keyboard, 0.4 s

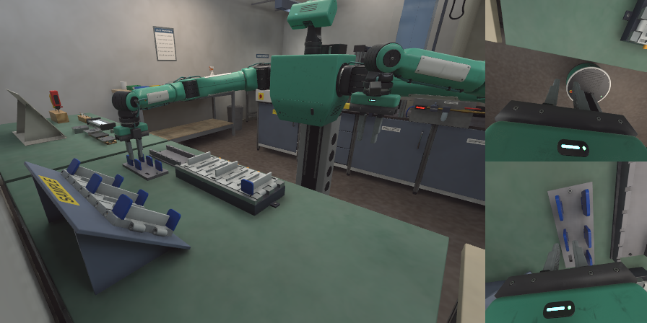R -420 337 896, 0 100 0, 66 0 75, 26. L 355 199 670, 0 100 0, -76 -1 65, 26. Base. Camera 409, 0 38 93, 100 0 0

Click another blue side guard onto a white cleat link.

R> f18 w1
